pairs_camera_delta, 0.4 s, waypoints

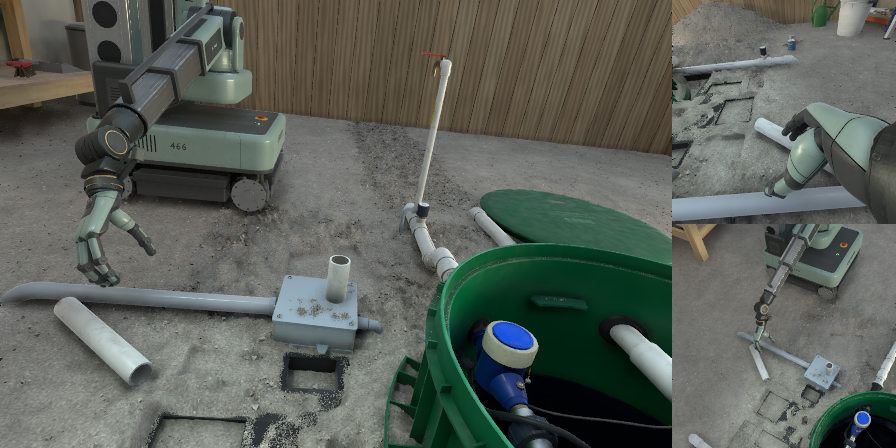R -374 72 708, 47 83 30, -33 48 -81, 76, tips 15 1 124, 22 92 126, 4 92 126, -13 93 122. Camera 530, 11 -90 -41

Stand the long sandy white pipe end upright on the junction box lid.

position x=-124 y=+32 z=+0 rotation rx=-6.1 ry=+10.1 rz=+15.5 thumb thumb_x=+0 thumb_y=+1 thumb_z=+0 index index_x=+0 index_y=+0 index_z=+0 middle middle_x=+0 middle_y=+0 middle_z=+0 ring ring_x=+0 ring_y=+0 ring_z=+0
